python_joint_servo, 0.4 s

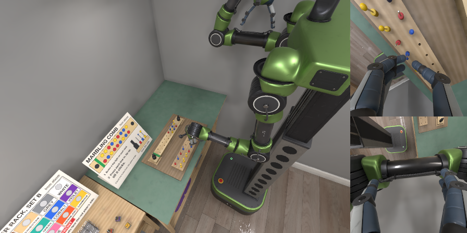R joints 0 78 130 0 112 0, 260 -219 1526, 0 0 -100, 100 0 0, 126, tips 0 -75 146, 12 74 147, -12 74 147. L joints 11 -17 117 29 -73 131, 407 231 897, 0 0 -100, 81 -59 0, 12, tips 0 15 146, 12 -14 146, -12 -14 147. Torso joints 726. Base. Camera 77 759 1898, 42 -50 -76, -83 -55 -9
right.servo_j([-0.006, 1.367, 2.264, -0.004, 1.954, 0.004])
right.gripper.move(0.126)
right.move_thumb(0.000, -0.075, 0.146)
right.move_index(0.012, 0.074, 0.147)
right.move_middle(-0.012, 0.074, 0.147)
left.servo_j([0.190, -0.290, 2.037, 0.512, -1.266, 2.289])
left.gripper.move(0.012)
left.move_thumb(0.000, 0.015, 0.146)
left.move_index(0.012, -0.014, 0.146)
left.move_middle(-0.012, -0.014, 0.147)
torso.move(0.726)
base.move(0.000, 0.000, 0.000)

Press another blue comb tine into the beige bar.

left.servo_j([0.190, -0.288, 1.907, 0.536, -1.156, 2.220])
left.gripper.move(0.015)
left.move_thumb(0.000, 0.016, 0.146)
left.move_index(0.012, -0.016, 0.146)
left.move_middle(-0.012, -0.016, 0.147)
